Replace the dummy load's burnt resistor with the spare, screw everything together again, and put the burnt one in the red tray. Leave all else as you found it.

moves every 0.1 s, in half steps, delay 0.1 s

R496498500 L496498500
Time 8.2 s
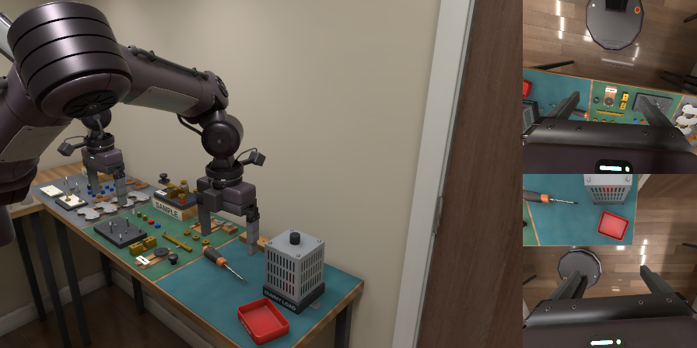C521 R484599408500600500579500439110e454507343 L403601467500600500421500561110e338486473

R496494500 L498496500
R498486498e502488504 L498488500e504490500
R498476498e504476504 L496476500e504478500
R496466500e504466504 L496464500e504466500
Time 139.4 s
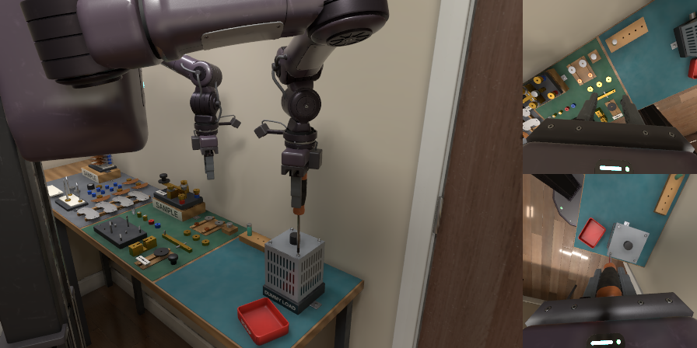C521 R521590434500600500553500585029e525492366 L462603512500600500524500403044e400502539

R498498499500606500500e500500504
R501498498500606500500
R498498499500606500500e500500504
R499498497500598500500e499496506
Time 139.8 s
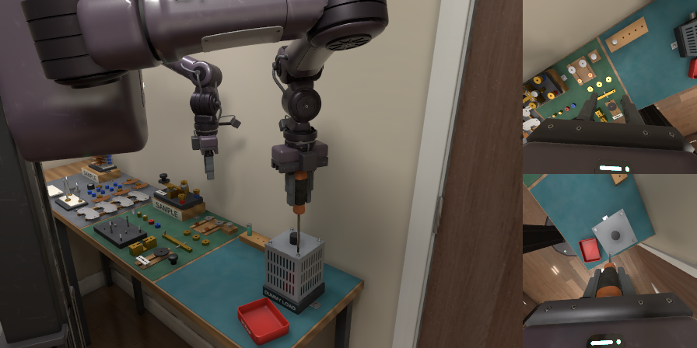C521 R521590434500600500598500519029e525492366 L462603512500600500524500403044e400502539

R499498497500560500500
hold
hold
R497498496500500500500
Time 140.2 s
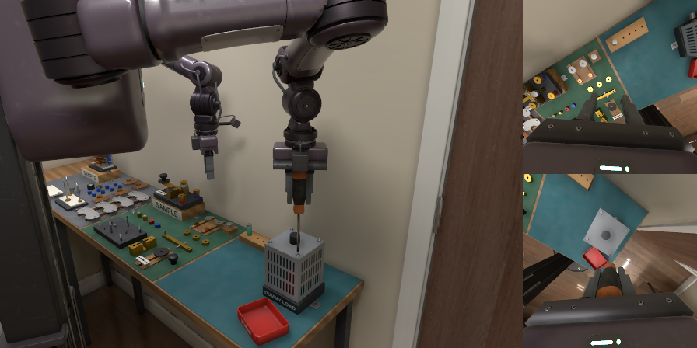C521 R521589434500600500600500492029e525493366 L462603512500600500524500403044e400502539

hold
R497500496
R499508497500496500500
R499514497500488500500
R497510496500452500500
R496502495500414500500e496476511
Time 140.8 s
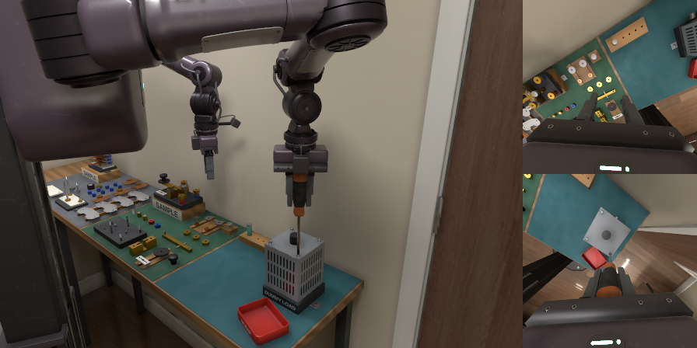C521 R521591434500600500600500501029e525493366 L462603512500600500524500403044e400502539

R496502495500396500500
R497502496500394500500
R497502496500394500500
R498502495500394500500e492472514
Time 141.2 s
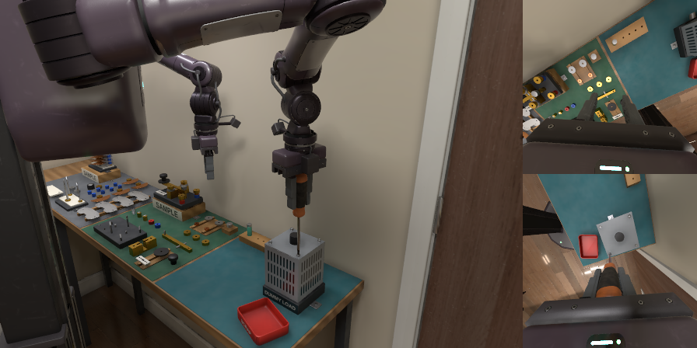C521 R521591434500600500571500571029e524487368 L462603512500600500524500403044e400502539

R498502495500394500500
R498502495500394500500
R498502495500394500500e489472519
R498502495500394500500
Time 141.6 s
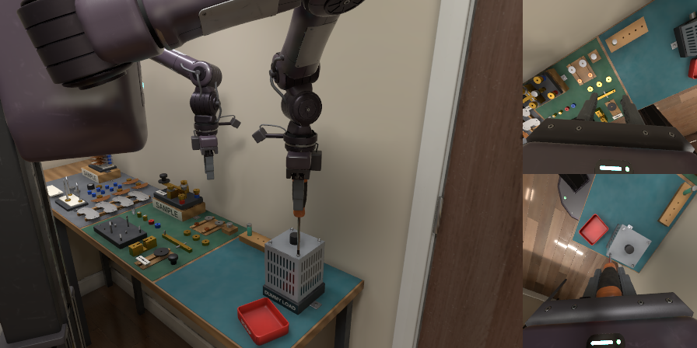C521 R521591434500600500497500600029e521480371 L462603512500600500524500403044e400502539

R498502495500392500500
R500502496500394500500e492488514
R499502497498394499500e496496511
R499502497500394500500e499500506
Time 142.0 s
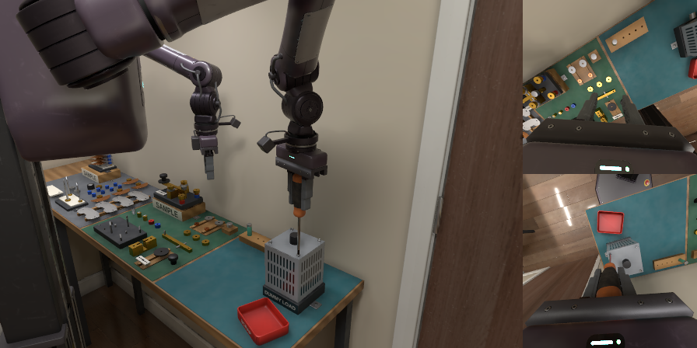C521 R522591434500600500425500566029e520476373 L462603512500600500524500403044e400502539

R500502496500394500500e501504503
R500502496500394500500e499502506
R499502497500394500500e502506505
R499502497500394500500e501504507
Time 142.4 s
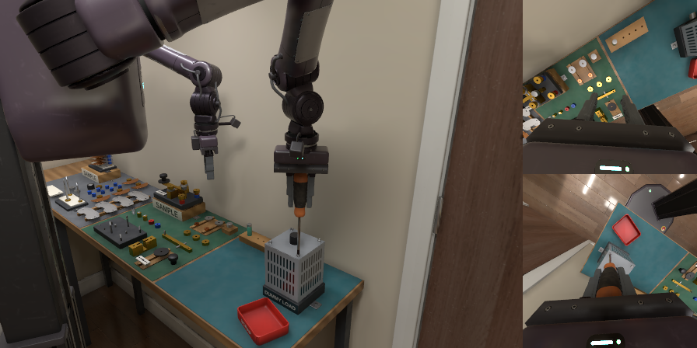C521 R522591434500600500400500491029e520476373 L462603512500600500524500403044e400502539

R501502498500394500500e499500506
R499502497500394500500e501508507
R498502499501396498500e498500508
R498502499501396498500
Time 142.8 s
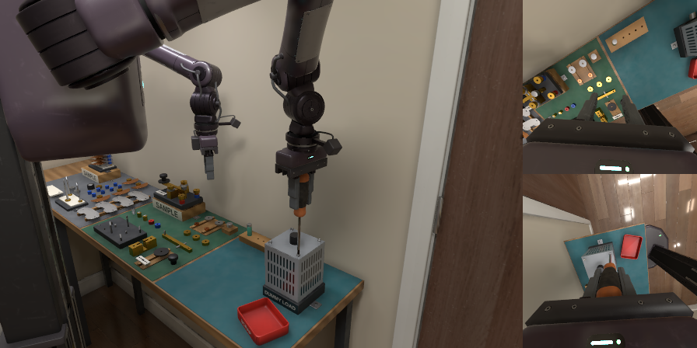C521 R522591434500600500438500421029e519475374 L462603512500600500524500403044e400502539

R498502499501394498500
R498502499500400500500
R498494499498438499500
R498488499500486500500
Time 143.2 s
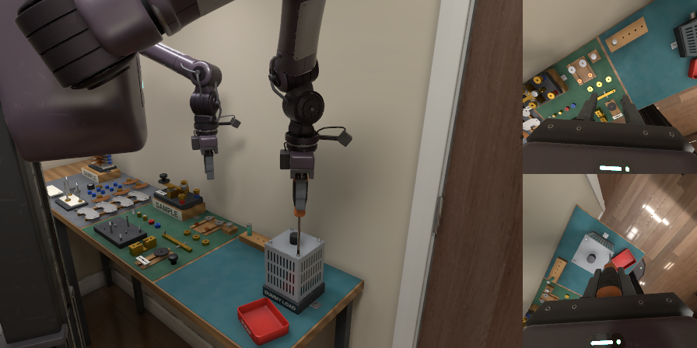C521 R522591434500600500507500400029e516470378 L462603512500600500524500403044e400502539

R499488497501542498500
R498494495500586500500
R497498494502604501500
R498498495500606500500
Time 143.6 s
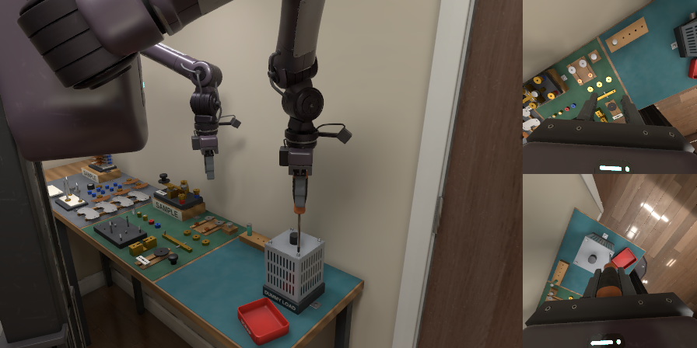C521 R522589434500600500467500405029e519474374 L462603512500600500524500403044e400502539

R500498496500606500500
R499498497501604498500
R497498496500604500500
R496498495500606500500
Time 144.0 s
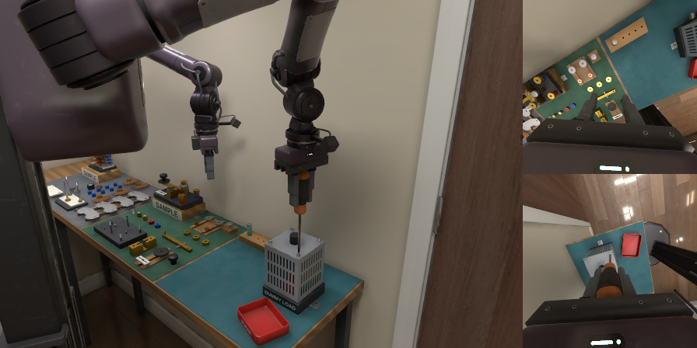C521 R522589434500600500409500459029e522481370 L462603512500600500524500403044e400502539

R496500495500606500500
R497500496500606500500e508524490
R497498496500606500500
R497498498500606500500e504516497
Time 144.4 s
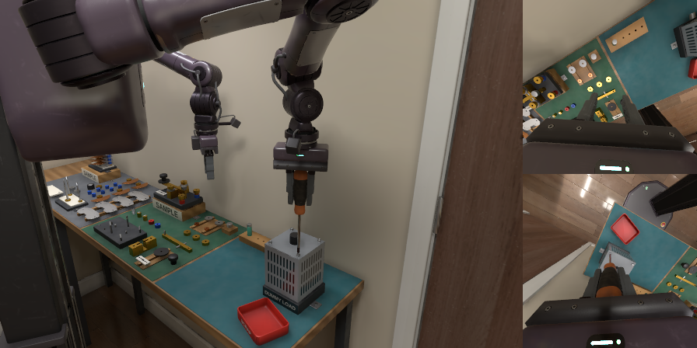C521 R522589434500600500408500538029e524487367 L462603512500600500524500403044e400502539

R497498498500606500500
R497498498500606500500
R497500498500606500500
R497500496501606498500e502518501
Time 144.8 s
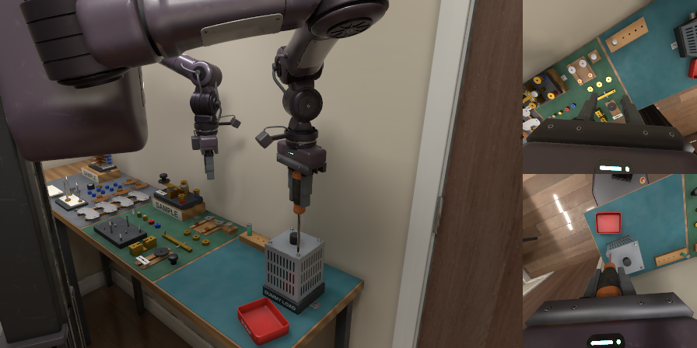C521 R521589434500600500465500594029e525492365 L462603512500600500524500403044e400502539

R497498496500606500500e499498506
R497498498500606500500e499496506
R497498501500606500500e500498504
R497498501500606500500
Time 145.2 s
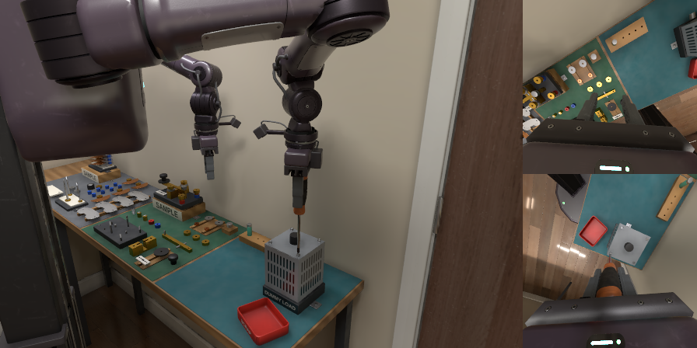C521 R521590434500600500544500590029e525492366 L462603512500600500524500403044e400502539

R498498499500606500500e500498504
R499498497500606500500e499496506
R499498497500606500500e499494506
R498498499500598500500
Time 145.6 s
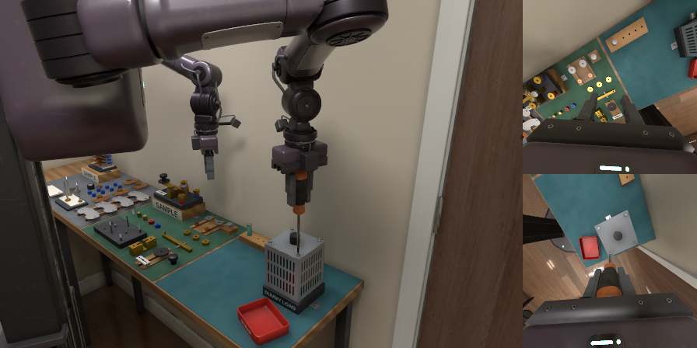C521 R521589434500600500596500529029e525492366 L462603512500600500524500403044e400502539

R498498499500560500500e500504504
hold
hold
R499498497501500498500
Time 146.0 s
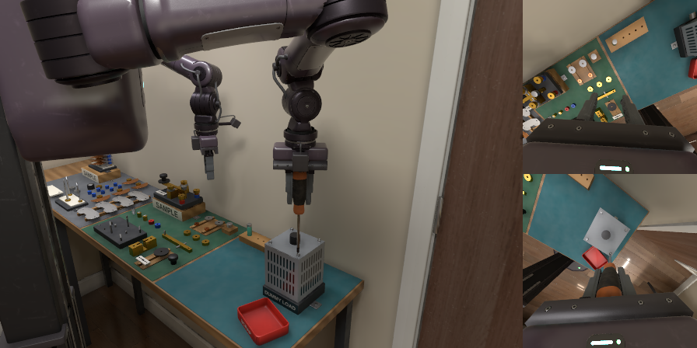C521 R521590434500600500600500492029e525492366 L462603512500600500524500403044e400502539

hold
hold
R497506496502498501500
R497512496502488501500
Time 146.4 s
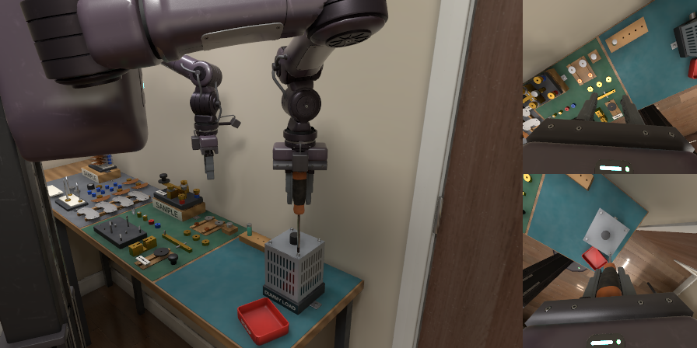C521 R521590434500600500600500492029e525492366 L462603512500600500524500403044e400502539

R497508496500450500500
R497504498500412500500
R497502496500398500500e495474513
R497502496500396500500
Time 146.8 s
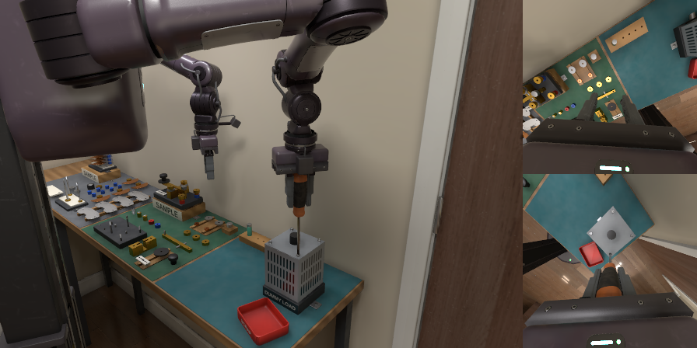C521 R521591434500600500593500538029e524489368 L462603512500600500524500403044e400502539

R497502496500394500500
R498502495500394500500e492472514
R498502495500394500500
R498502495500394500500
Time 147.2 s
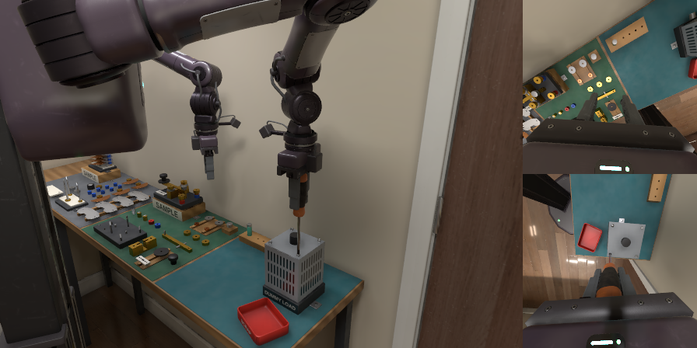C521 R521591434500600500536500593029e522483370 L462603512500600500524500403044e400502539

R498502495500394500500e489472517
R498502495500394500500
R498502495500396500500
R500502496500396500500e495488509
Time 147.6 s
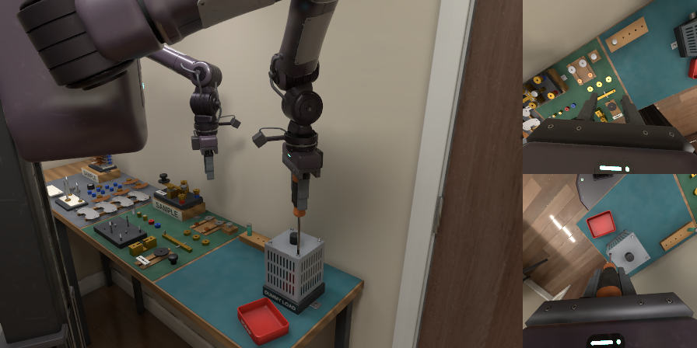C521 R522591434500600500457500590029e520476373 L462603512500600500524500403044e400502539

R500502496500394500500e500502504
R500502496500394500500e500502504
R499502497500396500500e501504503
R499502497500394500500e502506505
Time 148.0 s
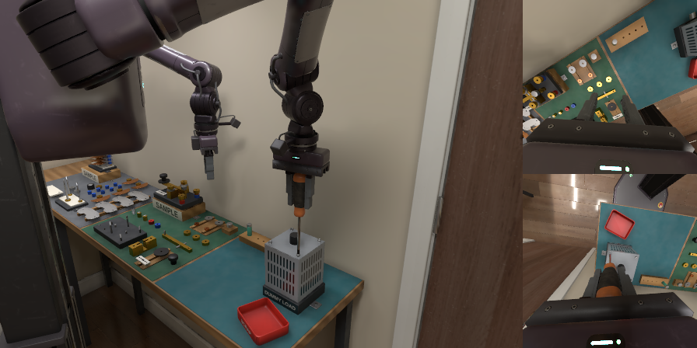C521 R522591434500600500405500531029e520476373 L462603512500600500524500403044e400502539

R499502497500394500500e502506505
R499502497500396500500e500502504
R499502497500394500500e498500508
R498502499500394500500e502506505
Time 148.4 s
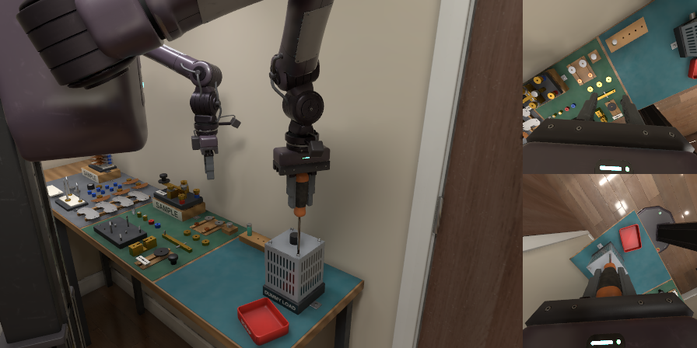C521 R522591434500600500412500452029e519475374 L462603512500600500524500403044e400502539

R498502499500394500500
R498502499500394500500
R498502499500394500500
R497500498500404500500
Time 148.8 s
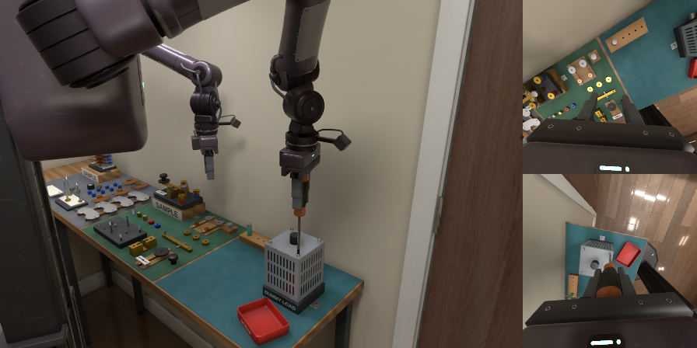C521 R522591434500600500475500403029e517472377 L462603512500600500524500403044e400502539

R497494498501440498500
R497488496500486500500
R499488497500536500500
R500494496500574500500
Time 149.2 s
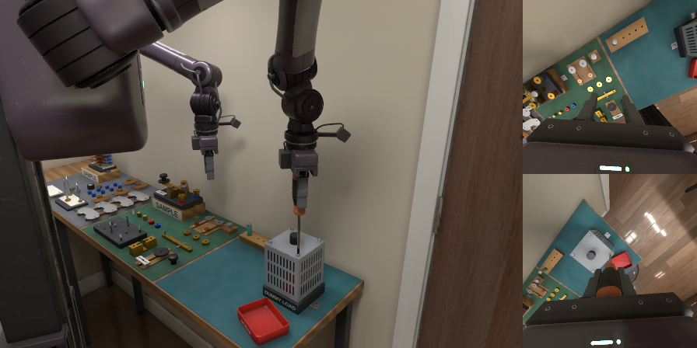C521 R522590434500600500505500400029e516470377 L462603512500600500524500403044e400502539

R498498495500588500500
R500498496500592500500
R500498496500592500500
R497498496500590500500
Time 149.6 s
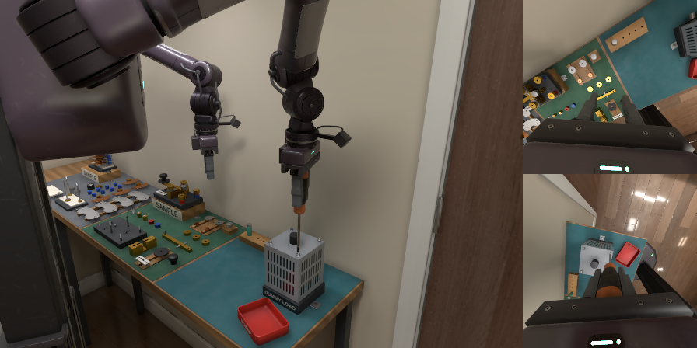C521 R522589434500600500441500419029e520476373 L462603512500600500524500403044e400502539

R497498496501590498500
R497498496501592498500
R498500495500592500500
R497500496502584501500
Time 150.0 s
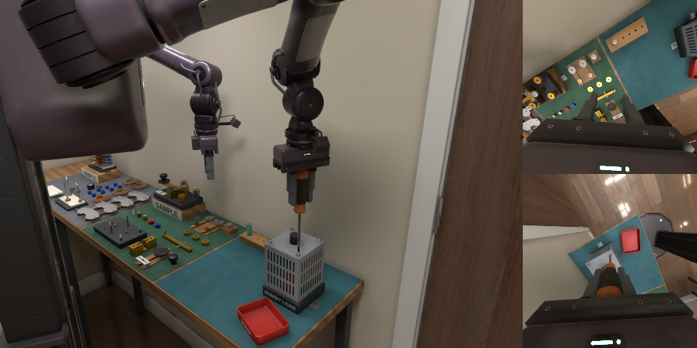C521 R522589434500600500403500476029e522482369 L462603512500600500524500403044e400502539

R497498496500552500500
hold
hold
hold
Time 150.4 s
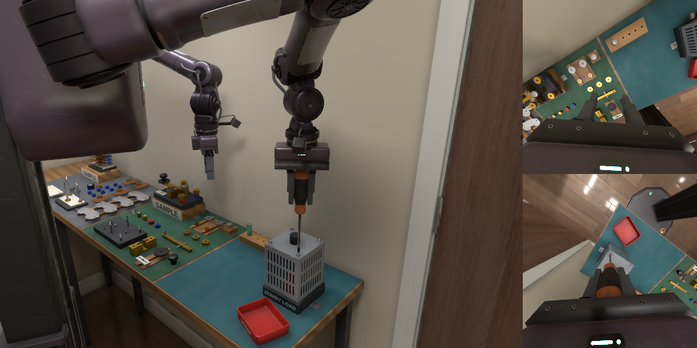C521 R522589434500600500400500508029e523484368 L462603512500600500524500403044e400502539

R499506497501496498500
R499514497503488499500
R499510497502452501500e495490513
R499502497500422500500
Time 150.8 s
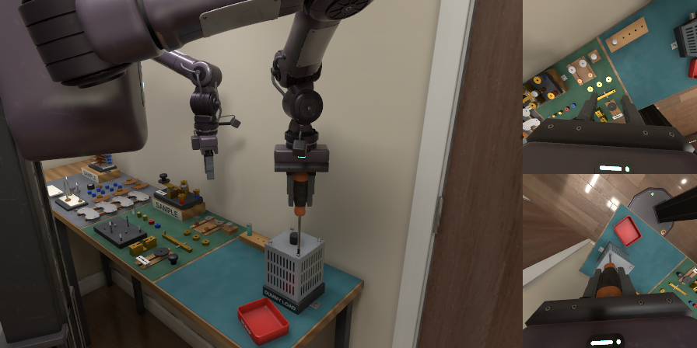C521 R522591434500600501400500499029e523483369 L462603512500600500524500403044e400502539

R498494499498442499500
R499488497
R499488497
hold
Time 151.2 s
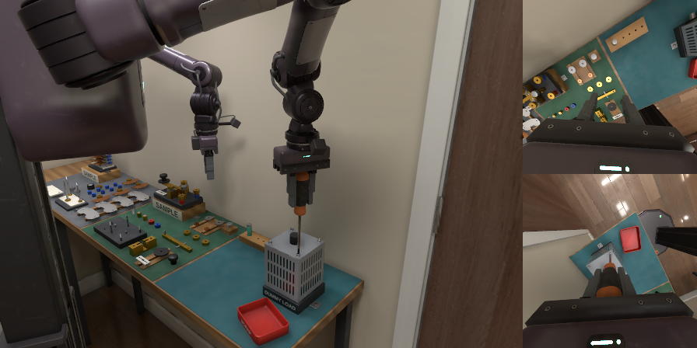C521 R522590434500600500406500466029e521480370 L462603512500600500524500403044e400502539

hold
hold
R499478493 L500498496500516500474
R502462485 L503500490500536500500
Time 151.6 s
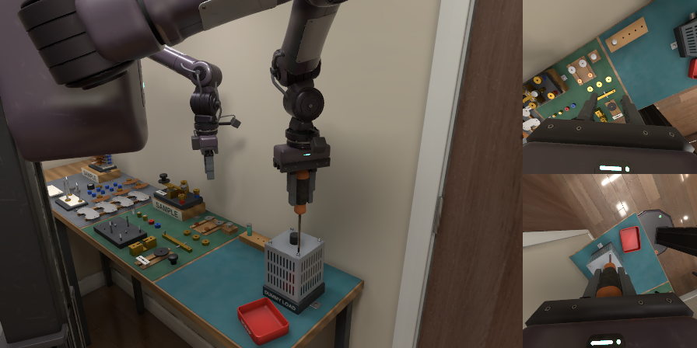C521 R522589434500600500406500466029e521479370 L462603512500600500522500403044e401502539

R508466465 L514504476500558500500
R514480442 L525508459500574500500
R522490423 L540512440500584500500
R527496410 L552516423501588498500e613496499
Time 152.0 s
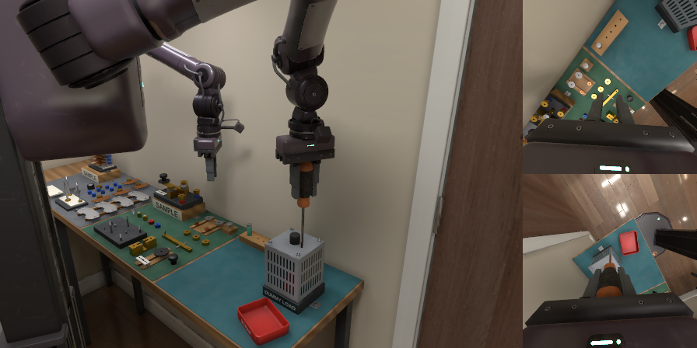C521 R525583425500600500406500466029e521475358 L466605506500600500474500403018e413502540

R527498405 L556518415501582498500
R527496405e492512411 L556518415500576500500
R525494406e490528407 L555520414500572500500
R522496407500500500500e481528410 L555520414500570500500
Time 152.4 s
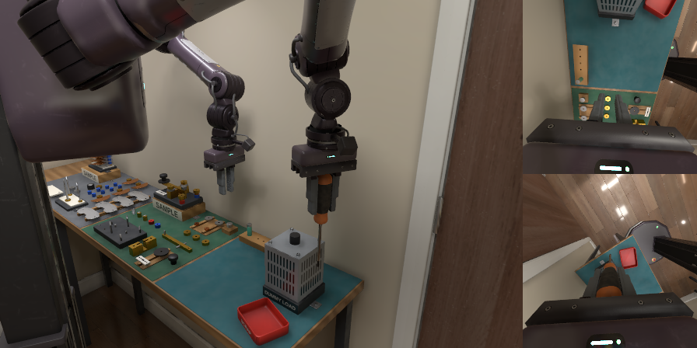C521 R531582404500600500406500466029e519477337 L479609487500600500422500437018e441502535

R523498410 L555518414500570500500
R522496419e475518434 L556518415498570499500
R516496438e480522450 L556520416498572499500
R509498459e487516470 L555520418500576500500
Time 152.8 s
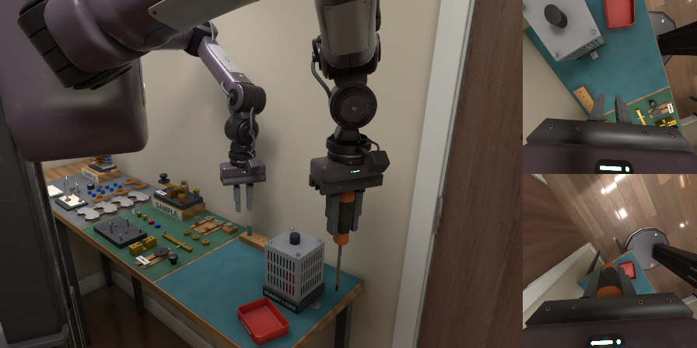C521 R537582385500600501406500466029e513482321 L492614468500600500401500487018e464505521

R503498481 L553518422500582500500
L549516429498588499500
L535512449498582499500
L521506470499570497500
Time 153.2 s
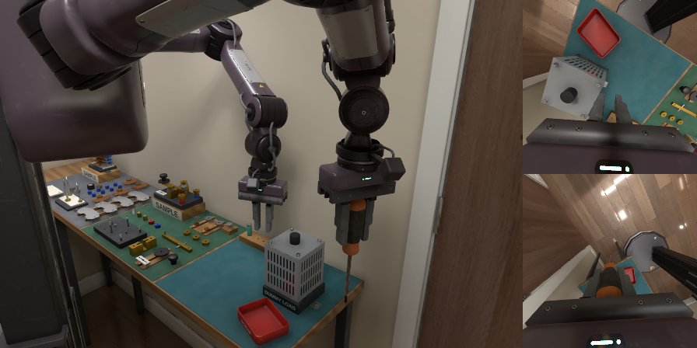C521 R538582381500600500406500466029e512483319 L504618451499600500413499549018e477505504

L509502484499552497500
L500500496500534500500
L497498501500518500500
hold
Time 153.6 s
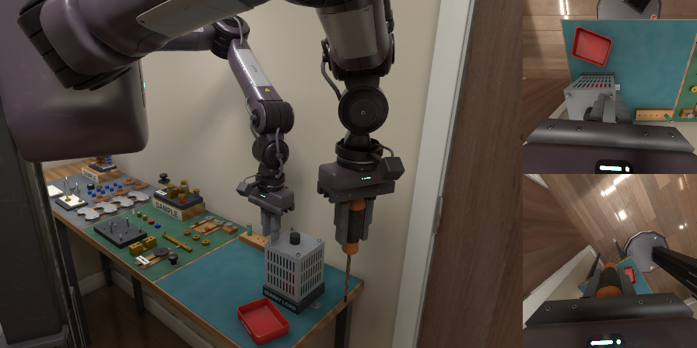C521 R538582382500600500406500466029e512483319 L506619448500600500435500576018e480503500

hold
L497500501
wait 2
L496498503
R495496504 L495500504
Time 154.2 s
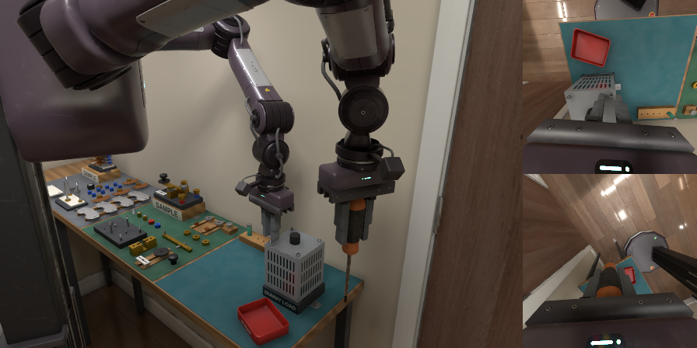C521 R538582382500600500406500466029e512483319 L506619448500600500436500577018e480503500

hold
L496500503
R497498501
hold
L496502503
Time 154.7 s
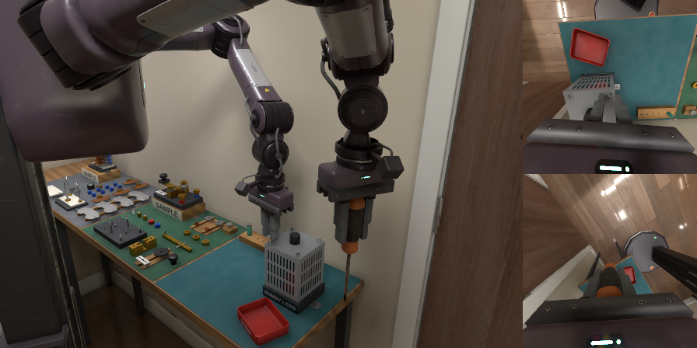C521 R538582382500600500406500466029e512483319 L506619449500600500436500577018e479504501

L496510503
L496514503
L496516500
L497512501
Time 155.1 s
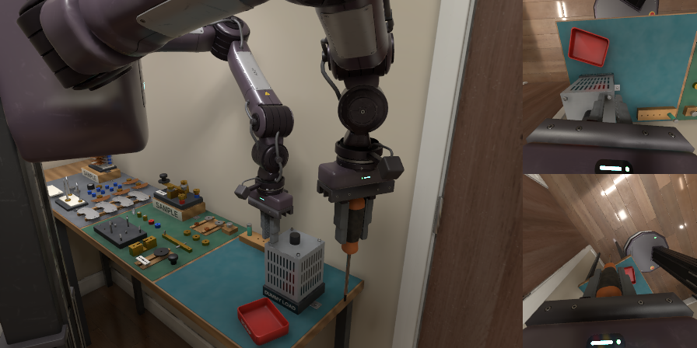C521 R538582382500600500406500466029e512483319 L506622449500600500436500577018e480505500

L497506501
hold
hold
L496498503500500500482
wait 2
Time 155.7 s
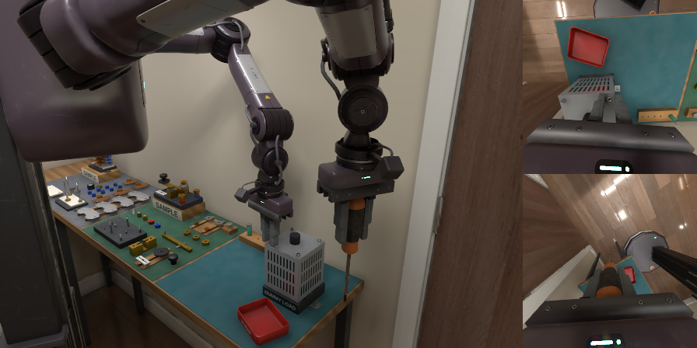C521 R538582382500600500406500466029e512483319 L506623449500600500436500577018e480506500

L497498501
hold
hold
hold
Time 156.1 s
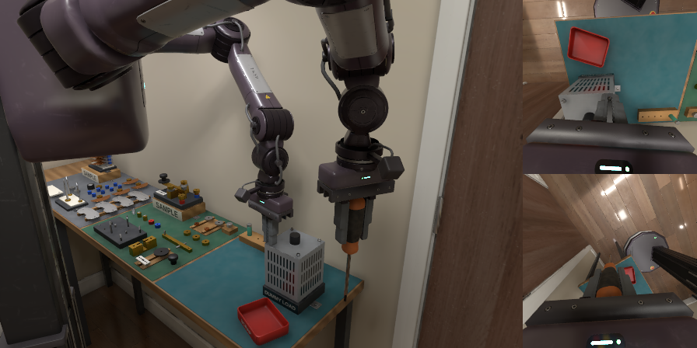C521 R538582382500600500406500466029e512483319 L506623449500600500436500577008e480506500

hold
L496498503500484500500
L496498503500444500500
L496498503500412500500
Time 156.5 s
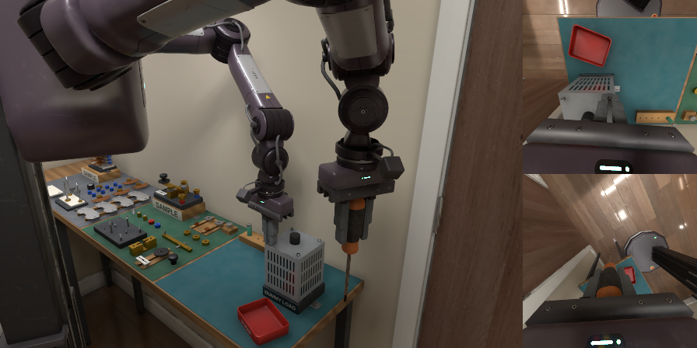C521 R538582382500600500406500466029e512483319 L506623449500600500422500563008e479508501

L496498503500400500500
L497498501498398499500
L497498501500398500500
L497498501500398500500
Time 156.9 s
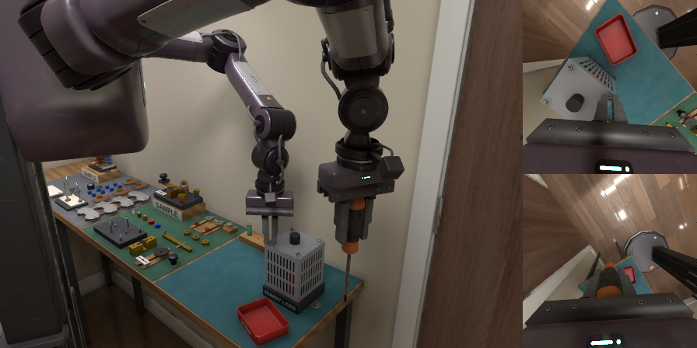C521 R538582382500600500406500466029e512483319 L506623449500600500401500490008e476515504

L497498501501400498500
L497498501500398500500
L497498501500398500500
L497498501501400498500
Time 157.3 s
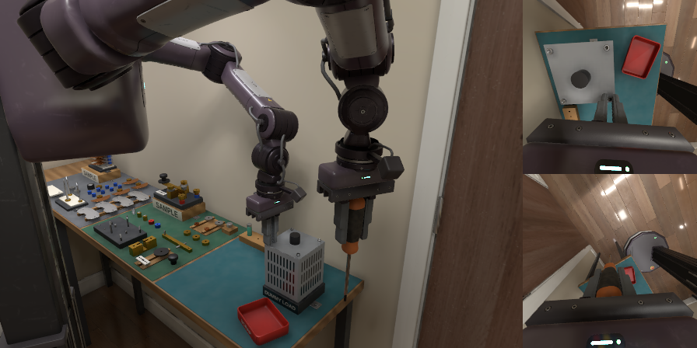C521 R538582382500600500406500466029e512483319 L506623449500600500437500423008e473522506

L497498501501400498500e489522503
L496498503500398500500
L496498503500398500500
L496498503500398500500
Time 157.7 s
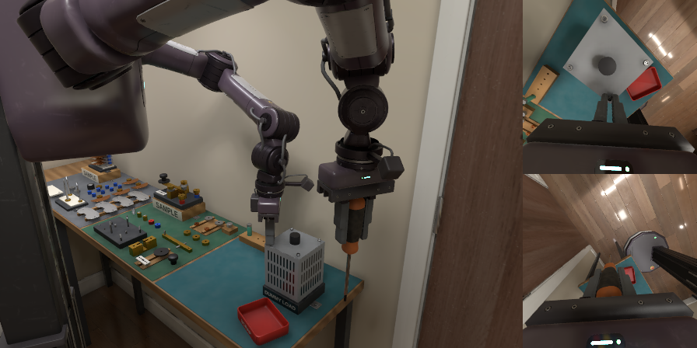C521 R538582382500600500406500466029e512483319 L506623449500600500509500400008e470527507

L496498503500398500500e496510500
L496498503501400498500e501502498
L496498503501400498500e504496497
L496498503500398500500e504496497
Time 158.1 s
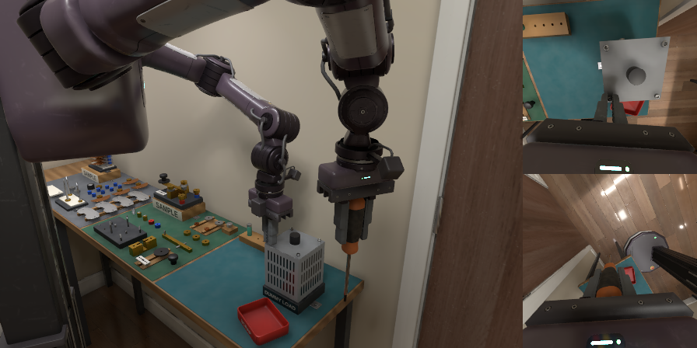C521 R538582382500600500406500466029e512483319 L506623448500600500577500436008e469529508

L496498503500398500500e505496496
L496498503500398500500e505498496
L496498503500398500500e505498496
L496498503500398500500e502502497
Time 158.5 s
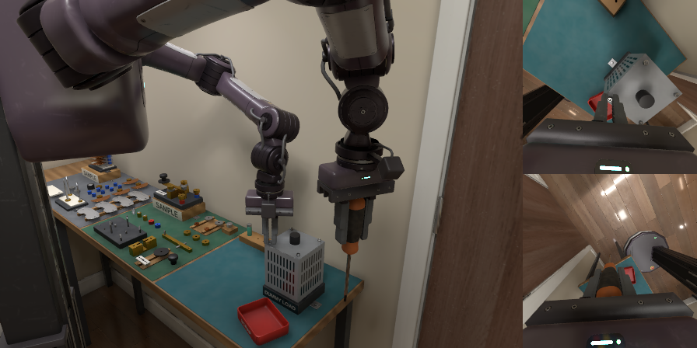C521 R538582382500600500406500466029e512483319 L506623448500600500600500509008e469528508

L496498503500398500500e502500497
L496498503500400500500e504498497
L496498503500400500500e505496496
L496496503500398500500e504498497
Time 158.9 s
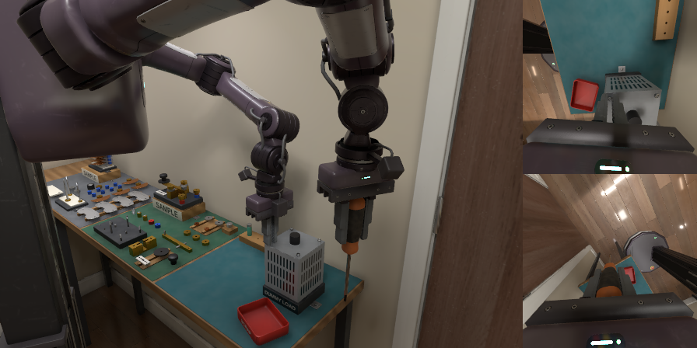C521 R538582382500600500406500466029e512483319 L506623448500600500564500577008e469528508

L496494503500398500500e504498497
L496494503500398500500e504498497
L496494503500398500500
L497496501500414500500
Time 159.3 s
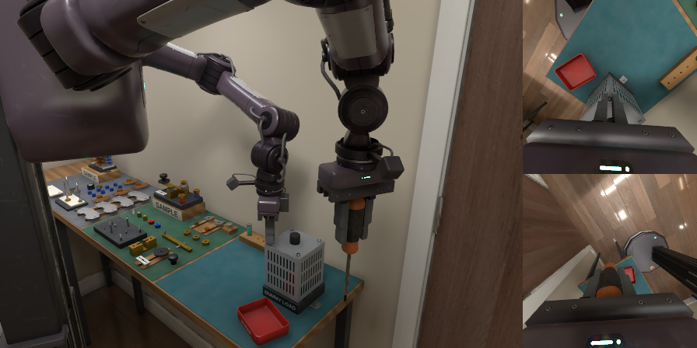C521 R538582382500600500406500466029e512483319 L506622449500600500491500600008e469529508

L497498501500456500500
L497500501500488500500
hold
hold
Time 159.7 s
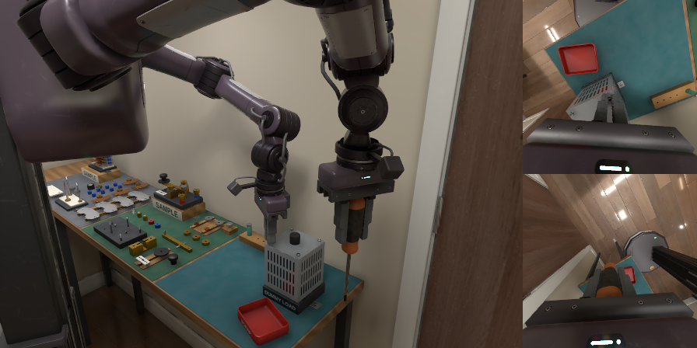C521 R538582382500600500406500466029e512483319 L506622449500600500471500596008e468531508

L496478503
L497462510e508466511
L500476530500496500500e503460520
L501500551501492498500e487478527
